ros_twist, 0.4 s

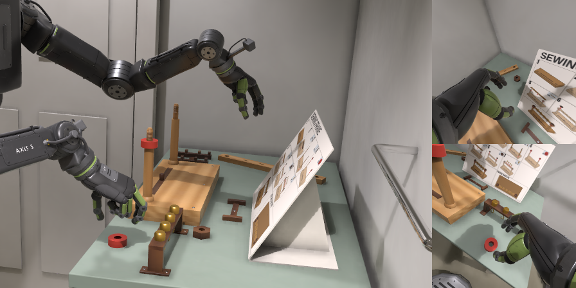R 408 -65 77, -4 29 -95, 98 19 1, 59, tips 15 11 125, 24 86 126, 6 84 126, -10 41 66, -21 39 59. L 654 354 244, 31 -15 -94, -41 -91 1, 54, tips 15 -13 124, 24 -81 125, 7 -81 125, -10 -41 66, -22 -39 59. Base. Camera 736 -1162 547, -11 96 -25, 99 13 7

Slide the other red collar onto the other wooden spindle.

right_twist: {linear: {x: -0.002, y: 0.005, z: -0.018}, angular: {x: 0.00, y: 0.00, z: 0.00}}
right_gripper: {position: 0.060}
right_thumb: {thumb_x: 0.000, thumb_y: -0.015, thumb_z: 0.000}
right_index: {index_x: 0.000, index_y: 0.000, index_z: 0.000}
right_middle: {middle_x: 0.000, middle_y: 0.005, middle_z: -0.002}
right_ring: {ring_x: -0.001, ring_y: 0.000, ring_z: 0.004}
right_little: {little_x: 0.000, little_y: 0.000, little_z: 0.005}
left_twist: {linear: {x: 0.000, y: 0.000, z: 0.000}, angular: {x: 0.00, y: 0.00, z: 0.00}}
left_gripper: {position: 0.054}
left_thumb: {thumb_x: 0.000, thumb_y: 0.000, thumb_z: 0.000}
left_index: {index_x: 0.000, index_y: 0.000, index_z: 0.000}
left_middle: {middle_x: 0.000, middle_y: 0.000, middle_z: 0.000}
left_ring: {ring_x: 0.000, ring_y: 0.000, ring_z: 0.000}
left_little: {little_x: 0.000, little_y: 0.000, little_z: 0.000}
cmd_vel: {linear: {x: 0.000, y: 0.000}, angular: {z: 0.000}}
